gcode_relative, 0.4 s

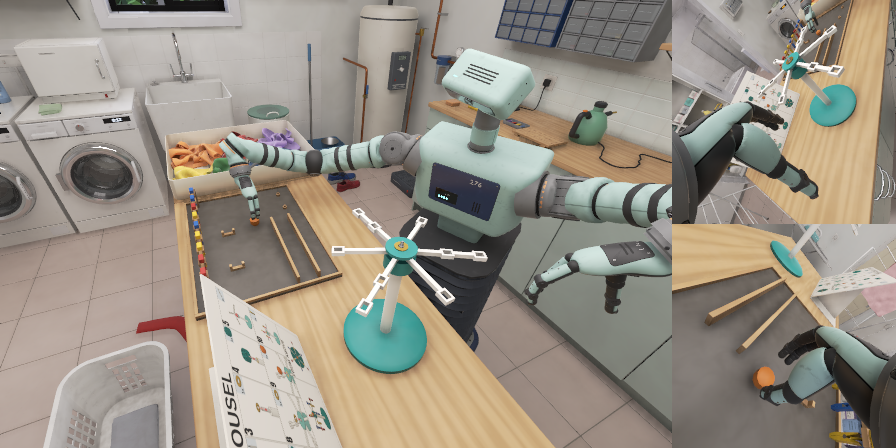R 467 -505 61, 0 1 -100, 42 91 0, 44, tips 13 11 105, 17 68 105, 3 67 106. L 503 293 309, 1 1 -100, -47 88 0, 81, tips 13 10 103, 18 -89 104, 3 -90 105. Base. Camera 935 231 647, -61 -51 -60, -66 75 2

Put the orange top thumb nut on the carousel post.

T1 G91 G1 X1.5 Y0.1 Z-23.8 A-0.2 B-0.4 C0.0 S33.0
T1 M100 (thumb) 0.0 5.4 0.0
T1 M100 (index) 0.0 -5.9 0.1
T1 M100 (middle) 0.0 -5.9 0.1
